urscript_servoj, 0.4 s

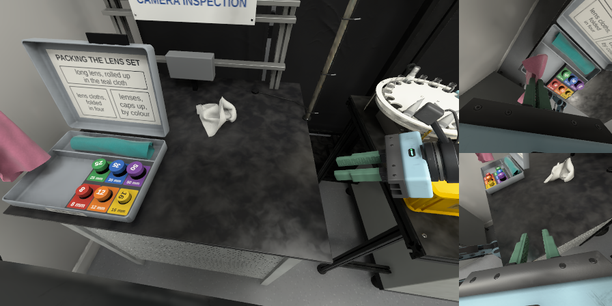R joints 115 73 -89 124 113 -41 -35, 464 -189 142, 24 75 -62, 95 -30 0, 28. L joints 161 78 -106 85 96 -115 31, 427 569 278, 0 -1 -100, 41 -91 1, 4. Torso joints 366. Base. Head 8 50. Camera 205 11 463, 64 9 -77, 14 -99 0
servoj([2.0090, 1.2785, -1.5580, 2.1569, 1.9752, -0.7149, -0.6049]) # right
rq_move(189) # right
servoj([2.8184, 1.3694, -1.8550, 1.4828, 1.6832, -2.0064, 0.5386]) # left
rq_move(247) # left
set_torso([0.366])
set_base([0.000, 0.000, 0.0000])
set_head([0.1398, 0.8716])

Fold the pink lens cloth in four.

servoj([2.0056, 1.2775, -1.5602, 2.1555, 1.9745, -0.7125, -0.6073]) # right
servoj([2.6862, 1.3860, -1.7218, 1.4343, 1.6230, -2.0124, 0.4726]) # left
rq_move(255) # left
set_torso([0.367])
set_base([0.000, 0.000, 0.0002])
